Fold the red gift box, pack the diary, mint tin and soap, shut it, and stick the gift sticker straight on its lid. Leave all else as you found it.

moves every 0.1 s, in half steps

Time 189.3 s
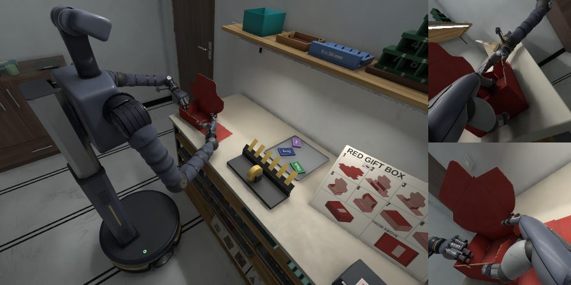C542 R490686505433510573573491568096t521507625i522614621m515627620r489546606l481534561e468681384 L457692543532590470440543567027t515471624i524429626m506428625r490459567l479461560e361643545

Lt500497500
Lt500497500
Lt500497500
Lt500497500
Lt500497500
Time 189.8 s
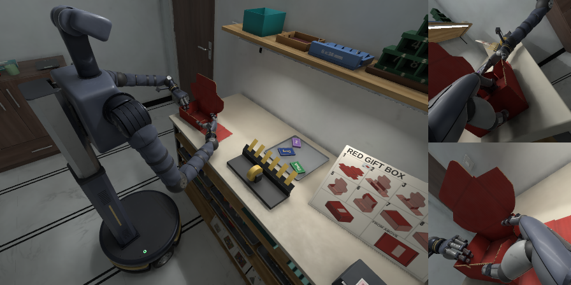C542 R490686505433510573573491568096t521507625i522614621m515627620r489546606l481534561e468681384 L457692543532590470440543567023t515467624i524429626m506428625r490459567l479461560e361643545

Lt500497500
Lt500497500
Lt500497500
Lt500497500
Lt500499500
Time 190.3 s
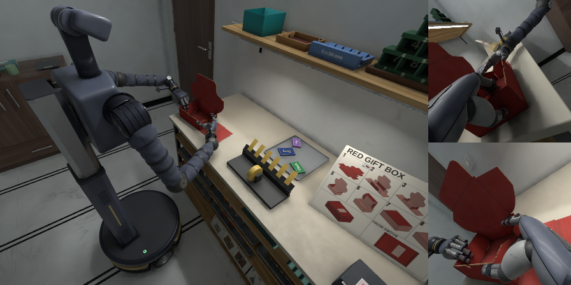C542 R490686505433510573573491568096t521507625i522614621m515627620r489546606l481534561e468681384 L457692543532590470440543567019t515463624i524429626m506428625r490459567l479461560e361643545

Lt501489496i499508498m500506498r500501498l500500499
Lt503476489i498515496m500512496r500500497l501500497
Lt504467482i497519494m500516494
L502528500t504469483r500500497l501499497
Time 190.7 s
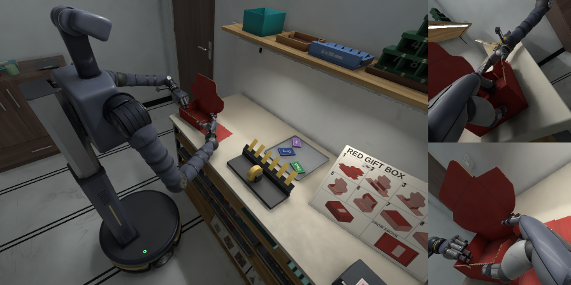C542 R490686505433510573573491568096t521507625i522614621m515626620r489546606l481534561e468681384 L456692543532590471440543567006t515458623i522438624m506437623r490456566l479461556e361643545

Lt504470484i498513496m499510496r500500497l501500497
L504526497i499513496l500500498
Lr500500497l500500498
L506524497r500500497l500500498
Lr500500497l500499498
L505522495
Lr500500497l500499499
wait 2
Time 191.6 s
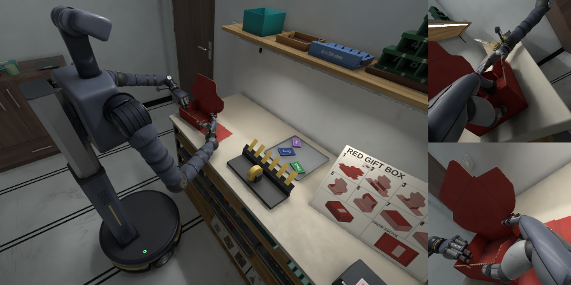C542 R490686505433510573573491568096t521506625i522614621m515626620r489546606l481534561e468681384 L456692543531591471439542567005t515458623i523438624m505437623r489453563l479460552e361643545

L506524497t503475488i499509497m500507498l500499499
L506526497t503479491i499507498m500505499
L505528495t502482492i499506498m500503499l500499499
L505530495t502484493i499505498m500502499
L505532495t502486494i499504499
L505534495t502487495i500503499m500501500
Lt501488495
L505536495t501488496
Lt501489496m500501499
Li499503499
hold
Lt501489496
Lt501492497i500502500m500501500r500501499
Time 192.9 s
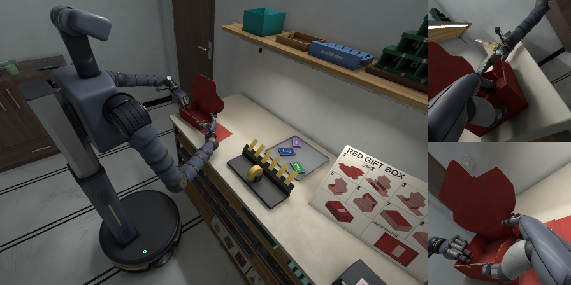C542 R490686505433510573573491568096t521507625i522614621m515626620r489546606l481534561e468681384 L456692543532590471440543567007t516459623i523437624m506436623r489452563l478458551e361643545

L505534495t500497499i500501500m500501500
L505532495497500509500t500501500i500499500m500499500r500500501e510500499
L505530495498500510500t500502500i500498500m500498500r500501500
L507526495500500512500t500503500i500497500m500496500r500501500
L507522495502500512500t500504500i500496500m500496500r500501500
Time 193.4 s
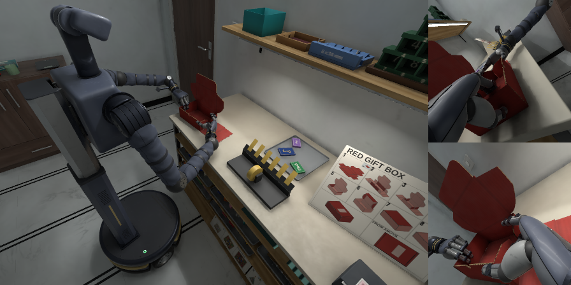C542 R490686505433510573573491568096t521507625i522614621m515626620r489546606l481534561e468681384 L457692543530591472438541567012t516461623i523435625m506434624r489452562l478458551e361642545

L507516495504502514500t500519501i500488501m500489501r501502500l500500503
L507510495504502516500t500519501i500487500m500489501r501504502l500501503
L510504497506502515500t500514500i500491500r502507505l501502506
L512496496508502515500t500505500i500499500m501499501r501507505l500502504
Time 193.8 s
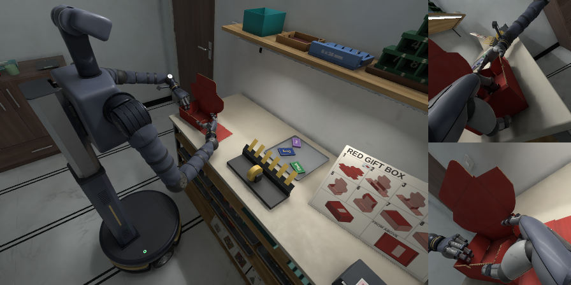C542 R490686505433510573573491568096t521506625i522614621m515626620r489546606l481534561e468681384 L457692543524594477436534569043t515479624i523422625m506422624r490457563l479460555e361639547

L510490497510500515500i500504501m501503501r501504503l500500503
L508492499r500503504l500500502
L505498503503500504500m500503500r500500501
Lm500503500r499499500l500501502
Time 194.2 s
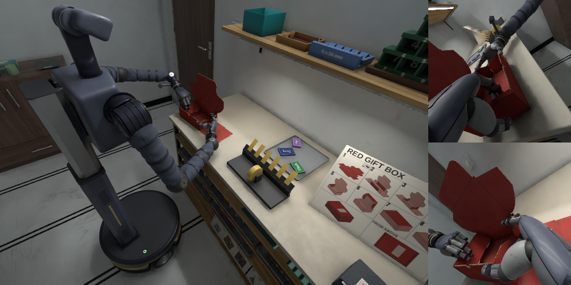C542 R491686505433510573573491568096t522506625i522614621m516626620r489546606l481534561e467681384 L458690543518597482434526571041t515481624i523425626m507425626r491462568l479461558e363637548

Li501502499r499498498
Lr500499499
Lm499501499
hold
